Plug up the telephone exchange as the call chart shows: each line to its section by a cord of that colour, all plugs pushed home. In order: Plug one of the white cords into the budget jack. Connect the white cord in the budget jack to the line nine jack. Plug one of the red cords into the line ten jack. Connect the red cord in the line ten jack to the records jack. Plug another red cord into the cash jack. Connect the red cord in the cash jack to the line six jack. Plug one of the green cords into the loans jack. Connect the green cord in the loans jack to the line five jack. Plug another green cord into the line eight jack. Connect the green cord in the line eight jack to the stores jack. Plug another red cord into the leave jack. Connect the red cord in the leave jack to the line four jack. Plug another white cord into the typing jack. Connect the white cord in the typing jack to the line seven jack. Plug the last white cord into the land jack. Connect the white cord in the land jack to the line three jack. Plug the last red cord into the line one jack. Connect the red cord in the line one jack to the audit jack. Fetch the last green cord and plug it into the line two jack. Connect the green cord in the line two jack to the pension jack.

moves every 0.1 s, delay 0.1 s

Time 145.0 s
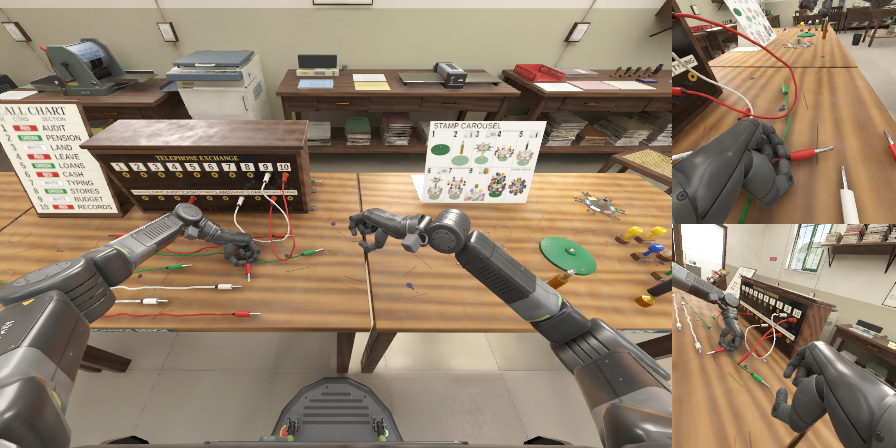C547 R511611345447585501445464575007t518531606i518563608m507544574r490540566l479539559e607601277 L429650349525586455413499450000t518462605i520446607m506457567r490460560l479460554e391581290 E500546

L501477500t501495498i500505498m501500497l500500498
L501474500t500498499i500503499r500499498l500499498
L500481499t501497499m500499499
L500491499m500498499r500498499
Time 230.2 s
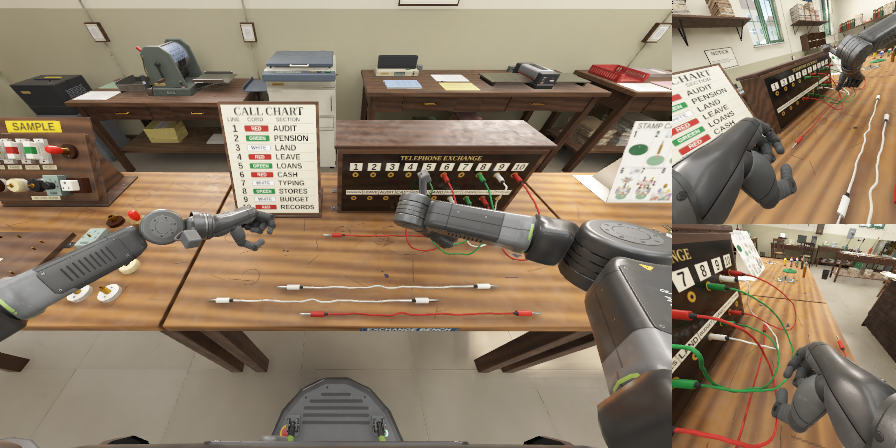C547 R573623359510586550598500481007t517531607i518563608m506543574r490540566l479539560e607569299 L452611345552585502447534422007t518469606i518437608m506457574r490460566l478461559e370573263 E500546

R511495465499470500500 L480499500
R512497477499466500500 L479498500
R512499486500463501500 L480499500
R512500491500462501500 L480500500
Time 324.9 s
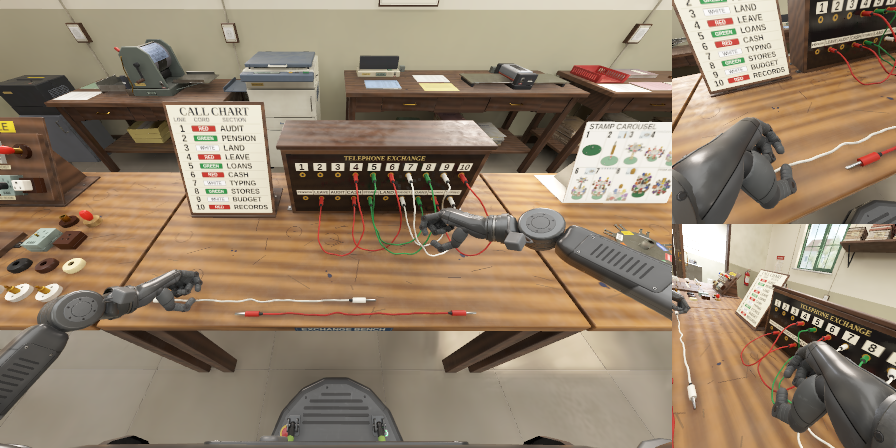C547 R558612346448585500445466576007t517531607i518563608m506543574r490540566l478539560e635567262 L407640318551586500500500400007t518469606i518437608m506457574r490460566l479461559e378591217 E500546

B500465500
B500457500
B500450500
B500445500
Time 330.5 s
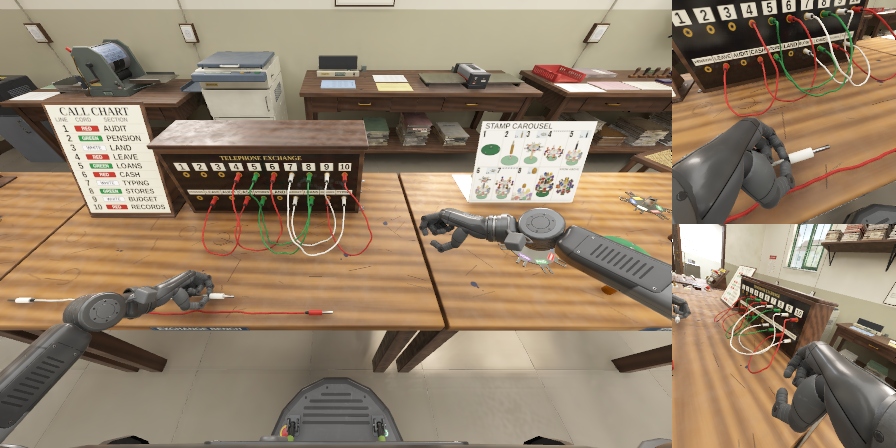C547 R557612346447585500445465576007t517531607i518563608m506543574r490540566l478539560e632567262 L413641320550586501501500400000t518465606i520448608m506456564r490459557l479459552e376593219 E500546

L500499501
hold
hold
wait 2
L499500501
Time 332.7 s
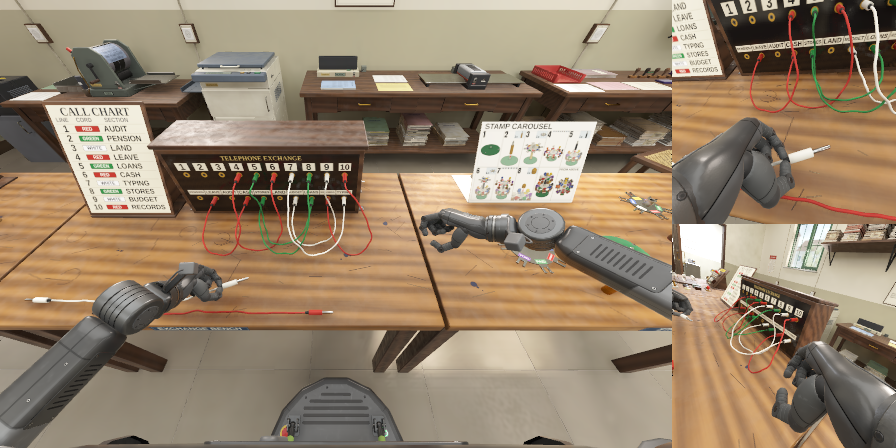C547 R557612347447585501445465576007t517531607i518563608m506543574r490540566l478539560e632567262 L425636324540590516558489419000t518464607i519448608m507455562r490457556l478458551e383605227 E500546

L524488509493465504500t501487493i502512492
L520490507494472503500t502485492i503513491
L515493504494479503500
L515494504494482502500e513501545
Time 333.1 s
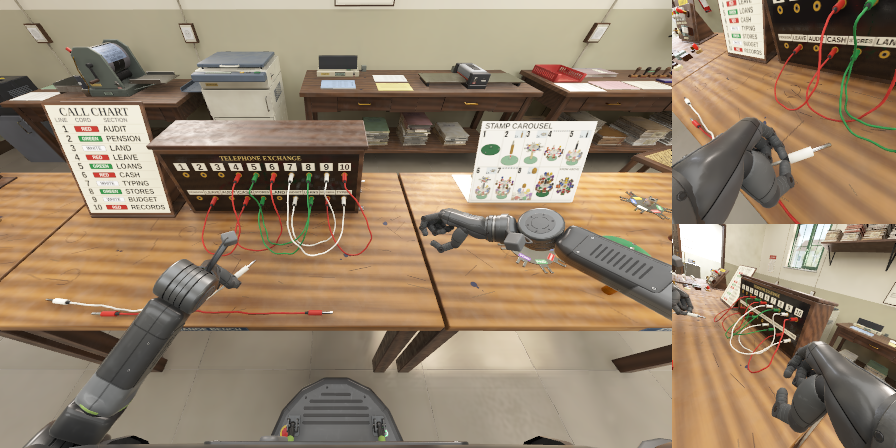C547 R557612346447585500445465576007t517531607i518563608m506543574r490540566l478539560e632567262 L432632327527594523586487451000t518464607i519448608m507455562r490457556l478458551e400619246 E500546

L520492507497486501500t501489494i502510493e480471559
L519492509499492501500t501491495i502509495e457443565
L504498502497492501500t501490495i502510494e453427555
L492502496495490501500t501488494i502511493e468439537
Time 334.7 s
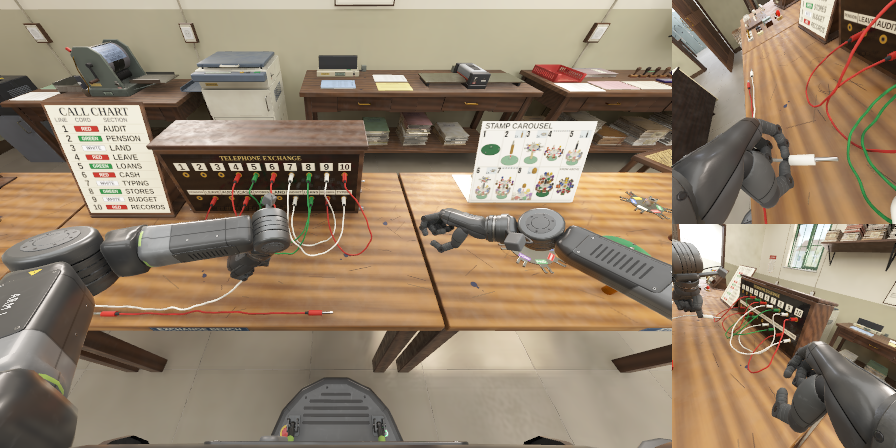C547 R557612346447585500445466576007t517531607i518563608m506543574r490540566l478539560e632567262 L446630340506598519599491514000t517464607i522448608m507455562r490457556l478458551e399571302 E500546

L505508547t502488494i500511493
L501502546t503487493i503512492
L499500546t503486492i503513491
L499499546502501499500e522494512
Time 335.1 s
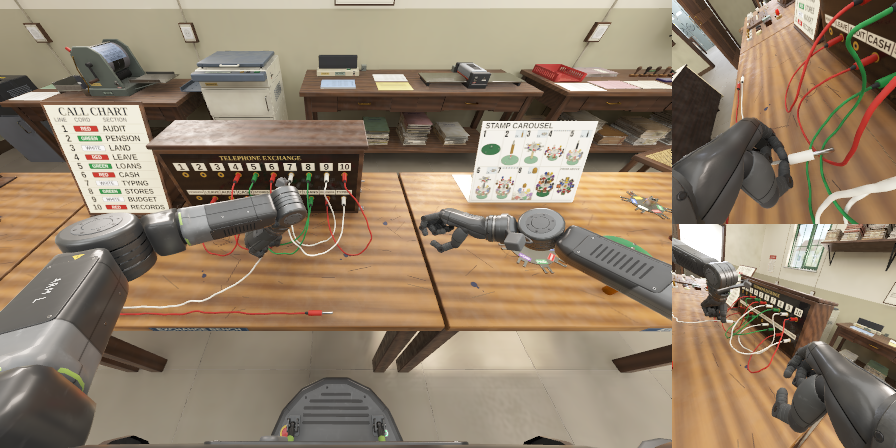C547 R557612346447585500445466576007t517531607i518563608m506543574r490540566l478539560e632567261 L447633359505598518598492516000t516464607i519449608m507455562r490457556l478458551e410571308 E500546

L499500544503501499500e523494511
L499500541505501500500
L499500536508500500500
L498500530509500500500
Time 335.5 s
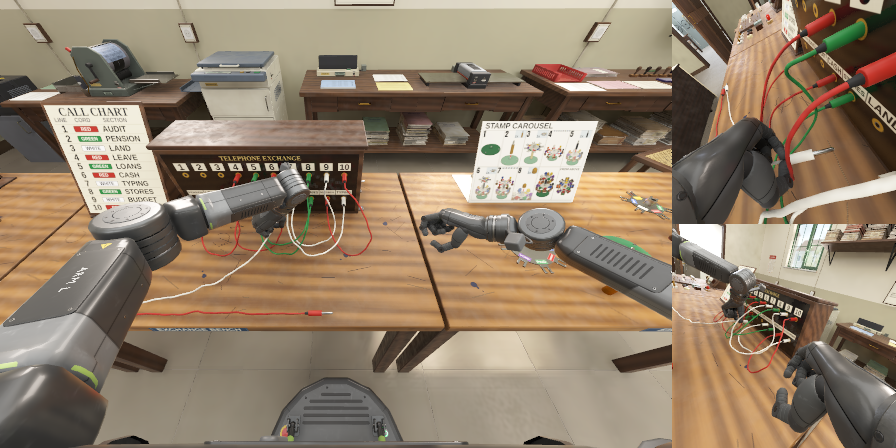C547 R557613346447585500445466576007t517531607i518563608m506543574r490540566l478539560e632567261 L447633377505597524598491516000t516464607i519449608m507455562r490457556l478458551e419569312 E500546

L498500525509501500500
L499500517506501500500
L499500507t502489494i502510494
Lt502493496i501506496
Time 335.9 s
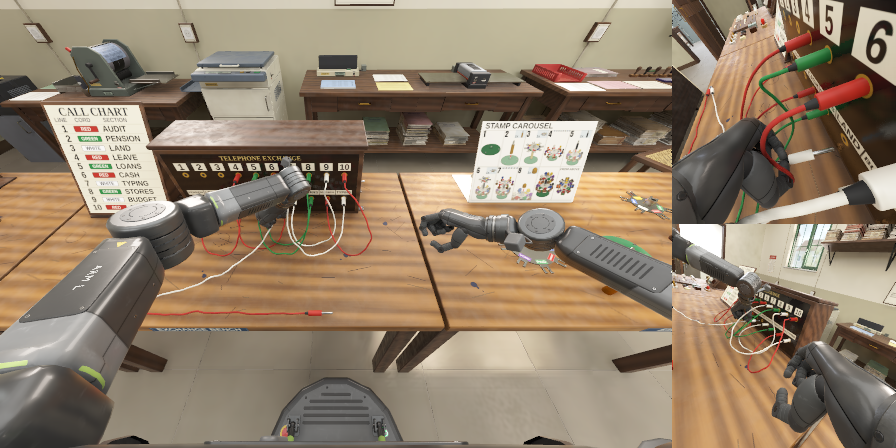C547 R557613346447585500445466576007t517531607i518563608m506543574r490540566l478539560e632567261 L447633385505595531598490514000t516464607i519449608m507455562r490457556l478458551e422570313 E500546

L499499499501500500500
hold
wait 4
L499498498
hold
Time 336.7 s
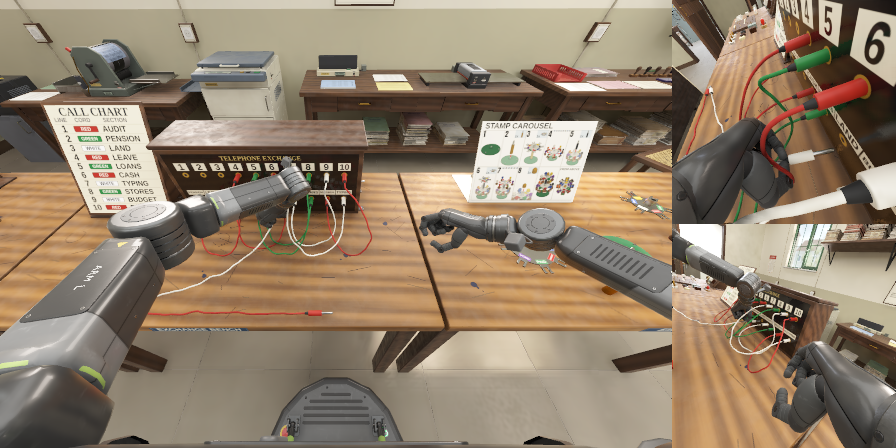C547 R557613346447585500445466576007t517531607i518563608m506543574r490540566l478539560e632567261 L447633385505595532598490514000t516464607i519448608m507455562r490457556l478458551e422570313 E500546

hold
L499499499
hold
L499499500
L498499502500497499500
L498499505499494499500
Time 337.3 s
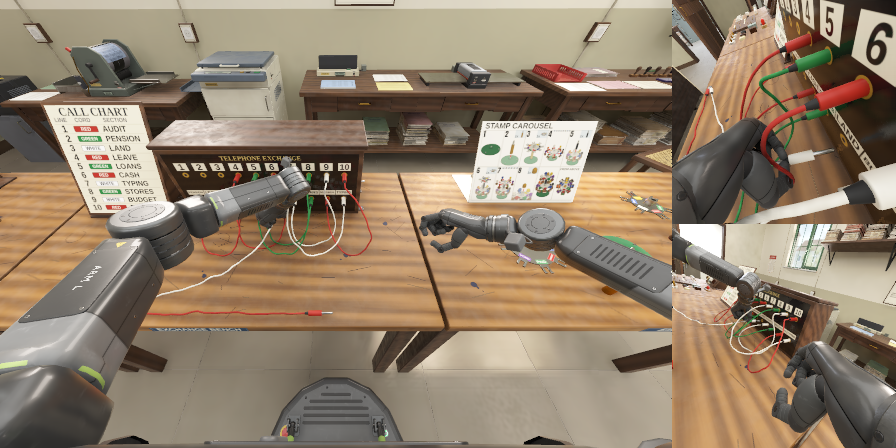C547 R557613346447585500445465576007t517531607i518563608m506543574r490540566l478539560e632567261 L446633385505595532598490515000t516464607i519448608m507455562r490457556l478458551e423570313 E500546

L498500506499493500500
L498499505499494500500
hold
hold
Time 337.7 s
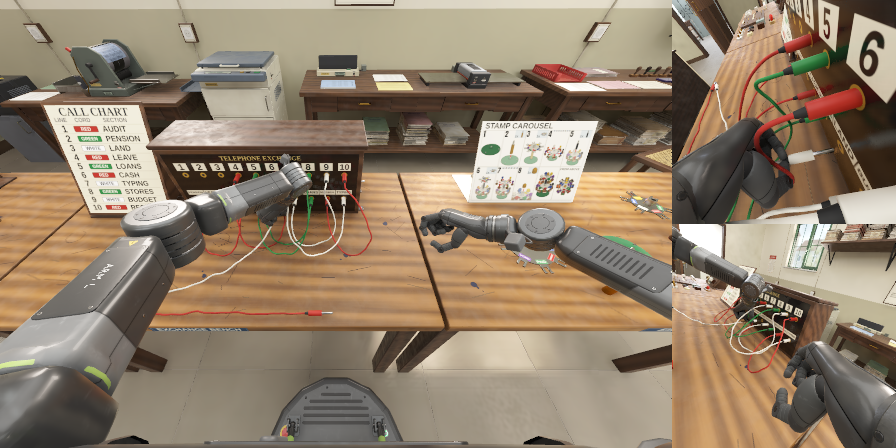C547 R557613346447585500445466576007t517531607i518563608m506543574r490540566l478539560e632567261 L446634387503595531597489523000t516464607i519448608m507455562r490457556l478458551e427570314 E500546

hold
L499499499
hold
L499499503500499500500
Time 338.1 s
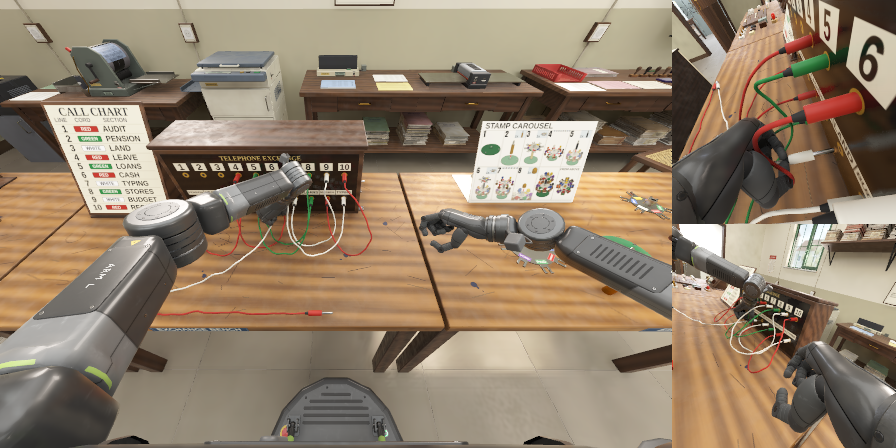C547 R557612346447585500445465576007t517531607i518563608m506543574r490540566l478539560e632567261 L446633387503595531597489524000t516464607i519448608m507455562r490457556l478458551e428570314 E500546

L499499507
L499498509
L500498507
L499498504
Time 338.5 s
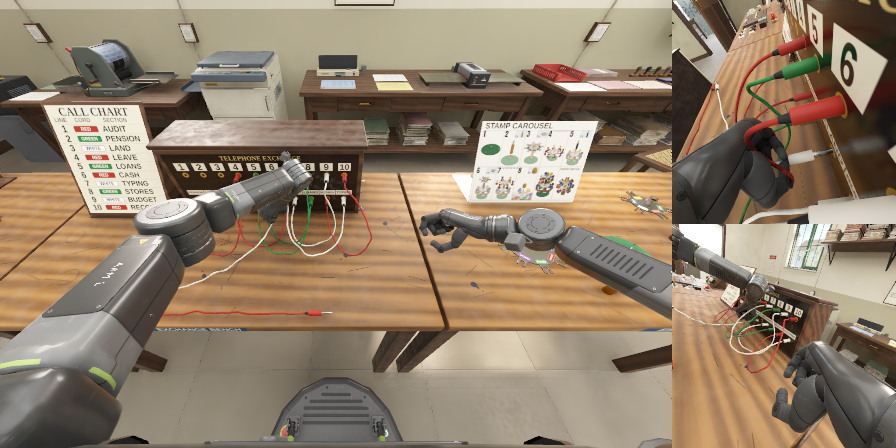C547 R557613346447585500445466576007t517531607i518563608m506543574r490540566l478539560e632567261 L446634391503595531596490524000t516464607i519448608m507455562r490457556l478458551e432570315 E500546

hold
Lt502492496i501507496
Lt503490496i502509495
Lt503489495i502510494
Lt503488494i503511493
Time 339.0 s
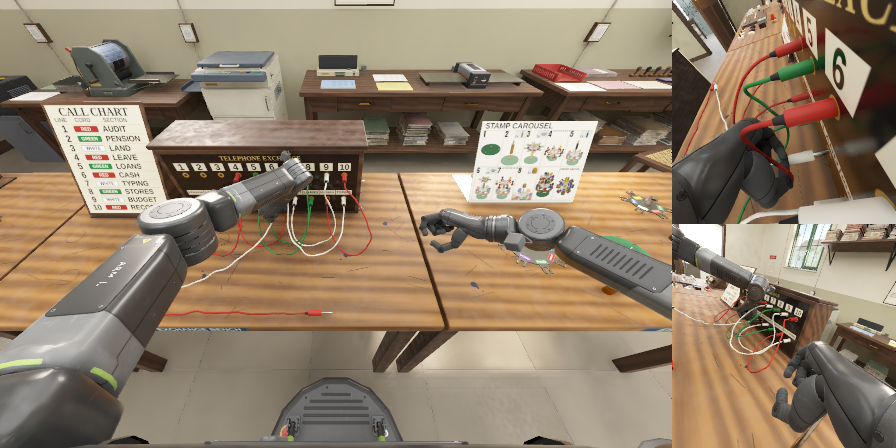C547 R557612346447585500445466576007t517531607i518563608m506543574r490540566l478539560e632567261 L446633391502595531596490524000t516464607i519448608m507455562r490457556l478458551e432570315 E500546

Lt503487493i503512492
Lt503490495i502509494
L499498500502499501500t502493496i501507496
L499497502508499502500
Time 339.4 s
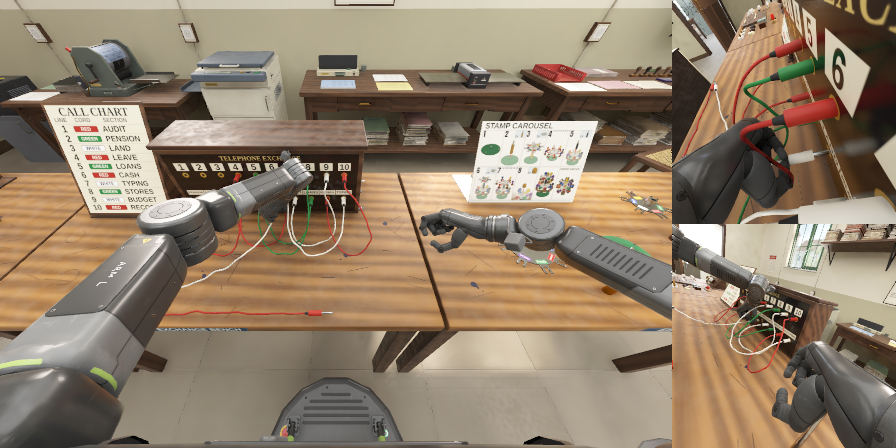C547 R557613346447585500445465576007t517531607i518563608m506543574r490540566l478539560e632567261 L446633391502595531596490524000t516464607i519449608m507455562r490457556l478458551e432570315 E500546

L500497505512499503500
L500498506512499503500t503491496e497499500
L500498509510499502500t503490495i502509495
L500497512t504489494i502510494
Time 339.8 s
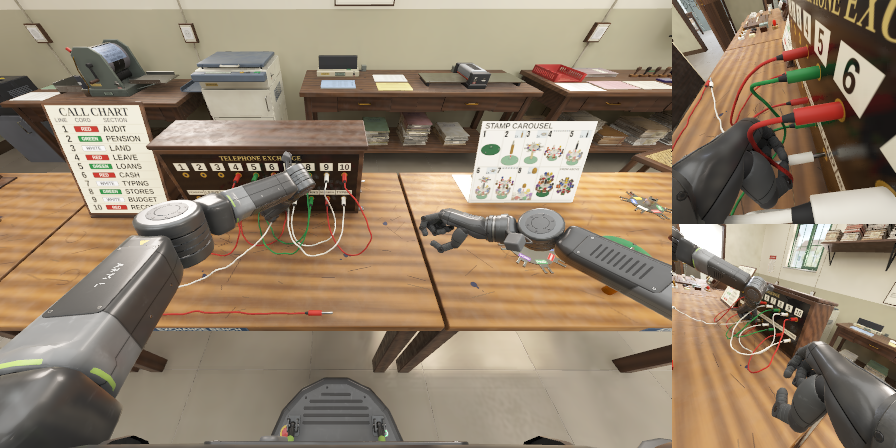C547 R557612346447585500445465576007t517531607i518563608m506543574r490540566l478539560e632567262 L446632394498589545596490524000t515464607i519448608m507455562r490457556l478458551e430570315 E500546

L500498512t504487493i503511493
L500498513t505486493i503512492
L500498515501500500500t505485492i503514491
L500498514i503514491
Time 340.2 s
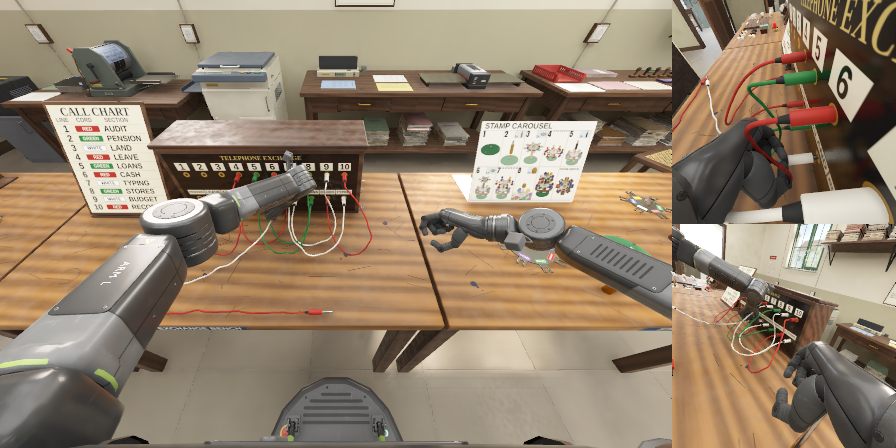C546 R557612347447585501445465576007t517531607i518563608m506543574r490540566l478539560e632567262 L446632398497588547596490525000t514463607i519448608m507455562r490457556l478458551e435571316 E500546

L500498512
hold
hold
hold
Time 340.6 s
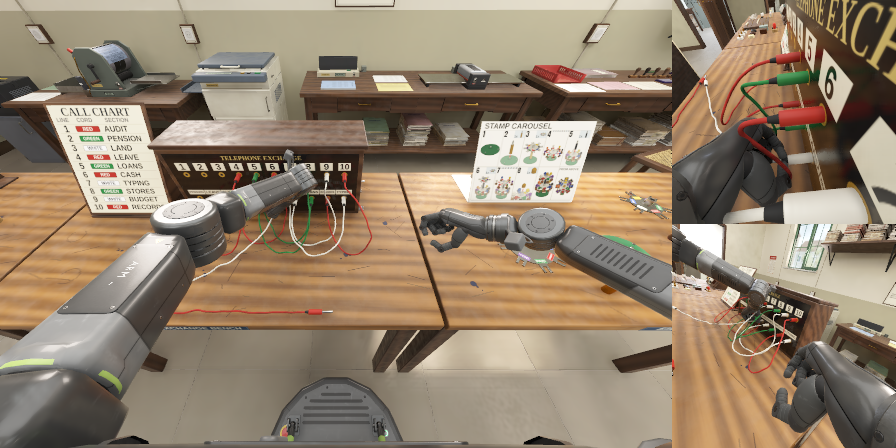C546 R557612347447585501445465576007t517531607i518563608m506543574r490540566l478539560e632567263 L446633399497588548596490525000t514463607i519447608m507455562r490457556l478458551e436571317 E500546

L499499505
L499501502
L499501502e500506498
Le504513497
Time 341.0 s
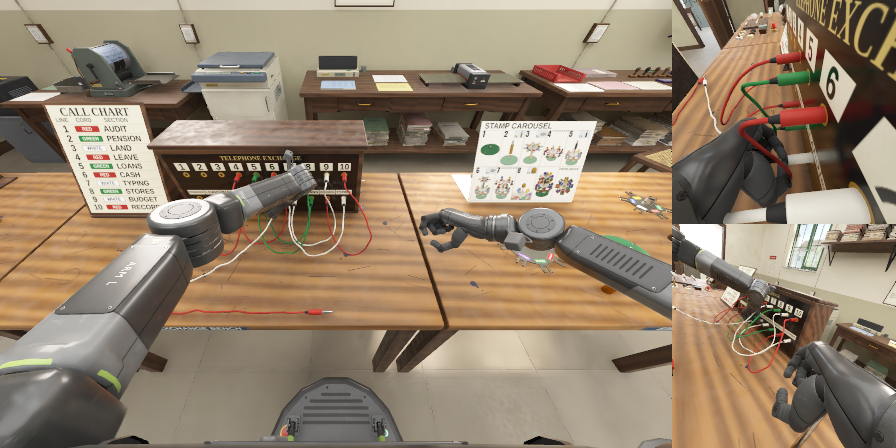C547 R557612346447585500445465576007t517531607i518563608m506543574r490540566l478539560e632567262 L446633398497587548596490525000t514463607i519447608m507455562r490457556l478458551e434572315 E500546

Le506517496
Le508517495
Le509516495
Le510515495
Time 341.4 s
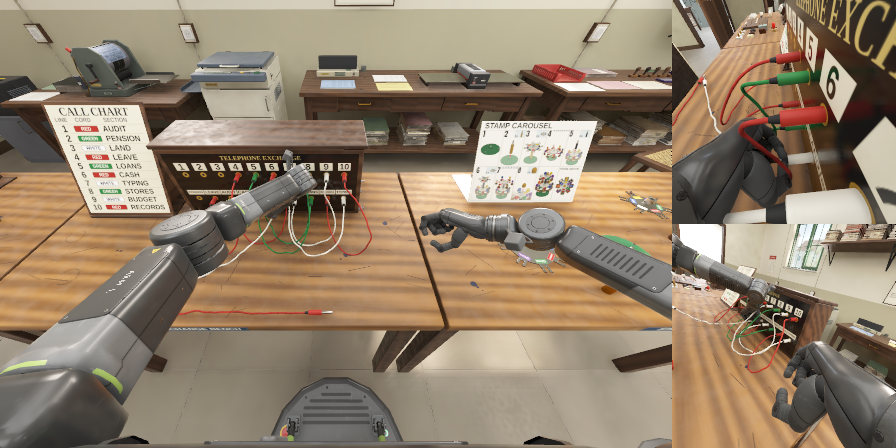C547 R557612346447585500445465576007t517531607i518563608m506543574r490540566l478539560e632567262 L446633398497588548596490525000t514463607i519447608m507455562r490457556l478458551e435579313 E500546

Le511515495
Le512514495
Le513513495
Le514512495
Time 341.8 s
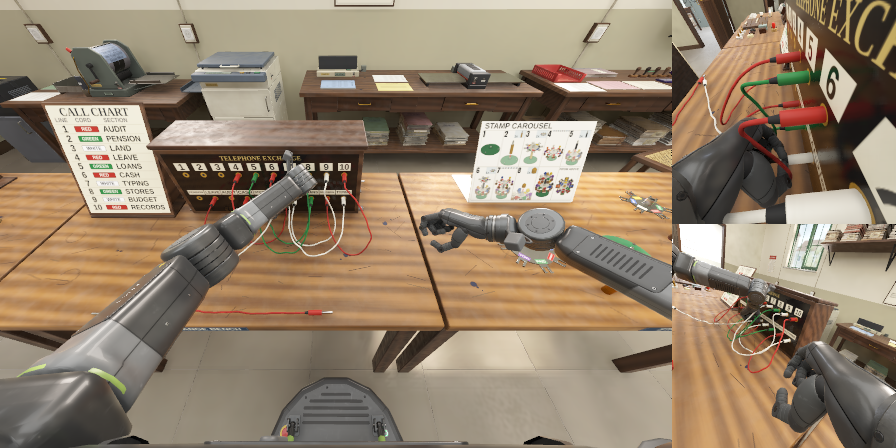C547 R557612346447585500445465576007t517531607i518563608m506543574r490540566l478539560e632567262 L446633398497588548596490525000t514463607i519447608m507455562r490457556l478458551e439585311 E500546

Le515511495
Le516509495
Le517508495
Le517507496
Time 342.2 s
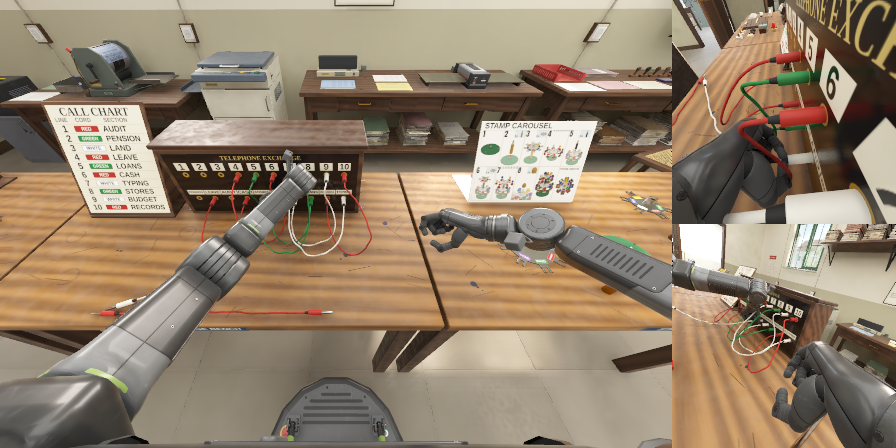C547 R557612346447585500445465576007t517531607i518563608m506543574r490540566l478539560e632567262 L446633398497588548596490525000t514463607i519447608m507455562r490457556l478458551e444590308 E500546

L500501502t505487492i503513492m500500501e514506497
L500501500t504494496i501505496m500499503r500502503l501502502e508503498
Lt503502500i499494499m500503507r500502507l501502506e504501499
L500500499t503506501i499490500m500502509r500502508l501502507
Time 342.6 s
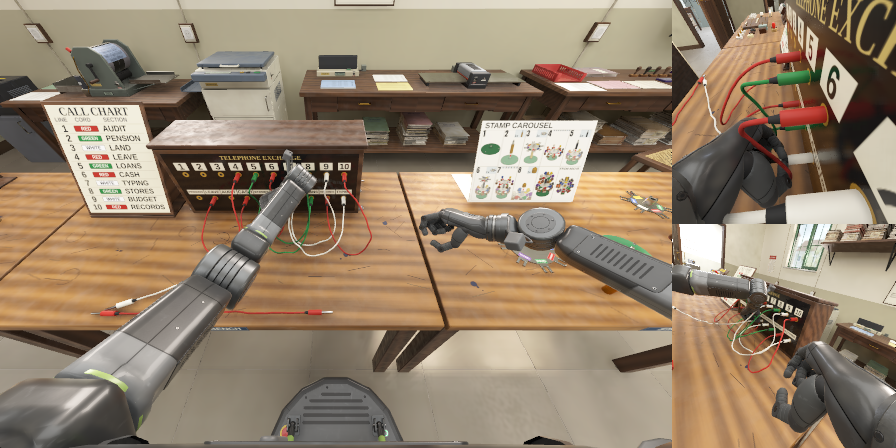C547 R557612346447585500445465576007t517531607i518563608m506543574r490540566l478539560e632567262 L446633398497588548596490525000t515463606i519447607m507454564r490458558l478459552e447593307 E500546

R498500499 L499497495t503506502i499490501
R496501497499500500500 L499492488t502506501i499494501m500500505r500501503l500501503
R493502495499501500500 L499490480499501500500i500498500r500500502
R491503494498501499500 L499490472499503500500t500501499
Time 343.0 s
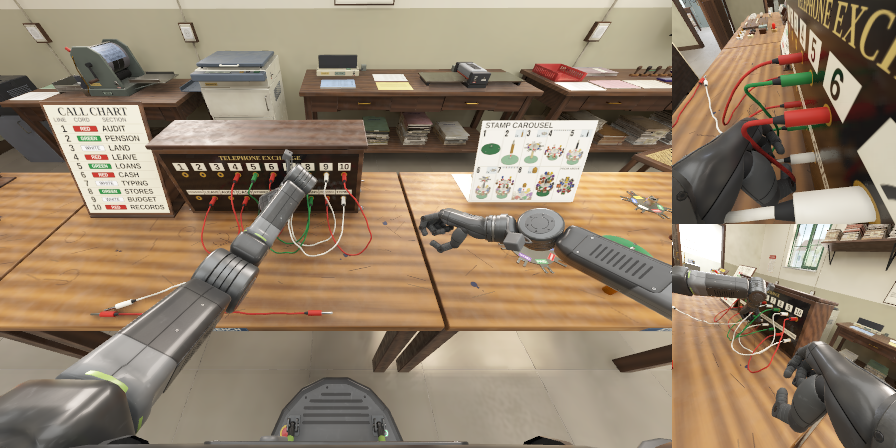C547 R556613346447585500445466577007t517531607i518563608m506543574r490540566l478539560e632567261 L446631395497588548596490525008t518470607i518437608m507457573r490460565l478461559e444597303 E500546

R489505493498502499500 L498489463500505500500t500499499i500501500r500500501
R487506493497502499500 L498489452500507500500
R485507492497502499500 L499488444500509500500
R484508491497502499500 L501488440500511500500e497539456
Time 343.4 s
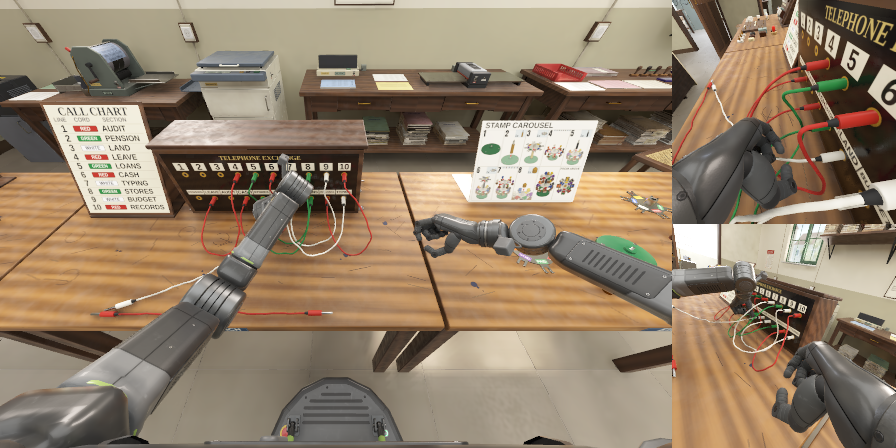C547 R552616343448585498447470579007t517531607i518563608m506543574r490540566l478539560e631567262 L446626378501588548598490517007t518469606i518437608m507457574r490460566l478461559e434610292 E500546

R483510490496502499500 L498488442500513500500e511540449
R481511490495503499500 L493489446501517501500e498532451
R479512489495503499500 L490490457503522503500e474520458
R478512489495503498500 L488492472504526504500e461511464
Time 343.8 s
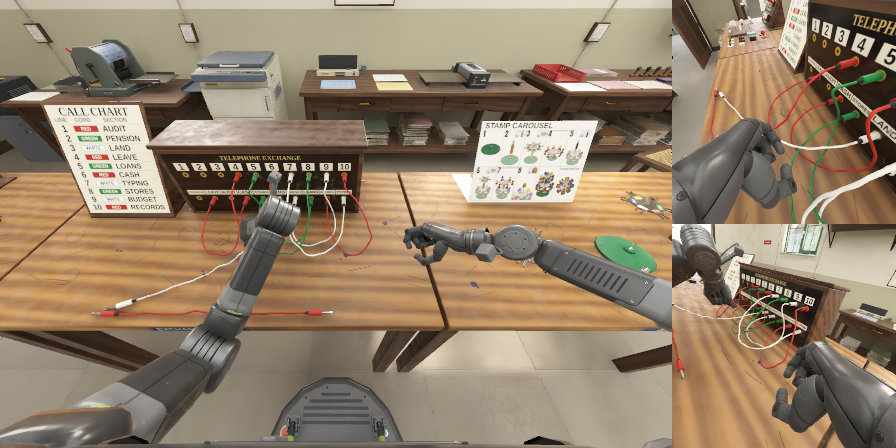C547 R545621339449586494449475583007t517531607i518563608m506543574r490540566l478539560e630568265 L445621356511587549599491495007t518469606i518437608m507457574r490460566l478461559e431623273 E500546

R478512489495503498500 L487494482505530504500e455504466
R479513489495503499500 L486494488506533504500e449499464
R480513489495503499500 L486494491507534505500e445492462
R479513489495503499500 L486493493508535505500e442484462
